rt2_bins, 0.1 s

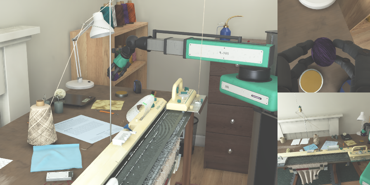R 450 -677 96, 21 -51 -83, -89 -45 5, 35, tips 18 -26 146, 18 25 146, -18 26 146, -18 -26 146. Camera 1356 1301 616, -46 -85 -27, -88 47 1

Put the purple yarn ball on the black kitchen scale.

0 128 128 130 129 129 128 191 128 128 128 128 128 128 128 127 128 128 128 128
